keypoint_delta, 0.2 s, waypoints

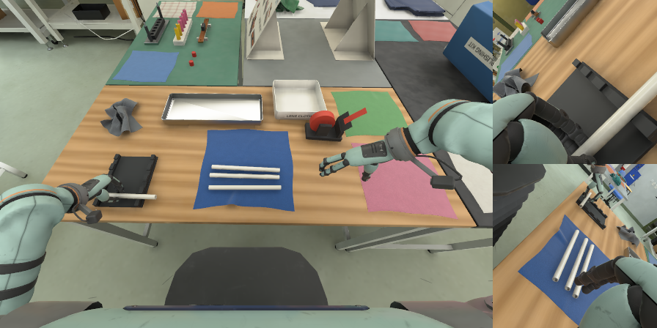R 237 396 206, 0 100 0, -98 0 17, 81, tips 13 -10 103, 18 89 104, 3 90 105. L -372 502 196, 0 100 0, -1 0 -100, 9, tips 13 -29 104, 18 -50 105, 4 -51 105. Base. Head 0 52. Camera 1348, 0 86 51, 100 0 0

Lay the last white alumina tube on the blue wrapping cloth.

R500500500t500500500i500500500m500500500 L501487501500501509500501491t501484495i499511496m500505498 B500500500
